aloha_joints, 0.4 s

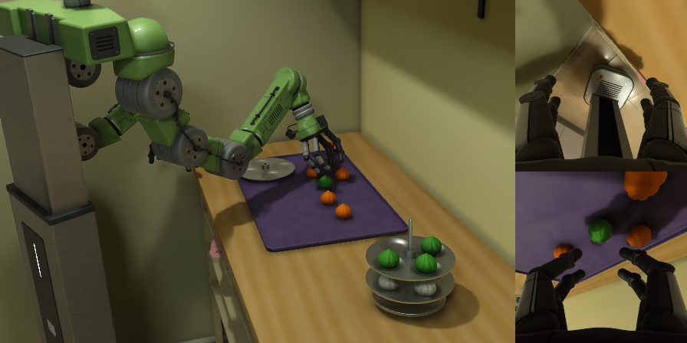R joints -11 26 21 75 83 154 94, 607 -217 929, 14 -47 -87, 96 28 0, 53, tips 19 -35 146, 18 34 146, -18 34 146, -18 -34 146. L joints -1 -59 91 85 109 160 -142, 344 194 901, 0 0 -100, 31 -95 0, 126, tips 18 74 147, 18 -74 147, -18 -74 147, -18 74 147. Torso joints 671. Base. Camera -632 -1531 1663, 55 74 -38, 78 -62 -6
[-0.016, -1.032, 1.583, 1.491, 1.907, 2.795, -2.479, 1.00, 0.018, 0.074, 0.147, 0.018, -0.074, 0.147, -0.018, -0.074, 0.147, -0.018, 0.074, 0.147, -0.196, 0.460, 0.363, 1.307, 1.440, 2.688, 1.643, 0.42, 0.019, -0.035, 0.146, 0.018, 0.034, 0.146, -0.018, 0.034, 0.146, -0.018, -0.034, 0.146, 0.671, 0.000, 0.000, 0.000]

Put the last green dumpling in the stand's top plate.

[-0.016, -1.032, 1.583, 1.491, 1.907, 2.795, -2.479, 1.00, 0.018, 0.074, 0.147, 0.018, -0.074, 0.147, -0.018, -0.074, 0.147, -0.018, 0.074, 0.147, -0.198, 0.474, 0.224, 1.346, 1.600, 2.517, 1.833, 0.42, 0.019, -0.035, 0.147, 0.018, 0.035, 0.146, -0.018, 0.035, 0.146, -0.018, -0.035, 0.146, 0.671, 0.000, 0.000, 0.000]
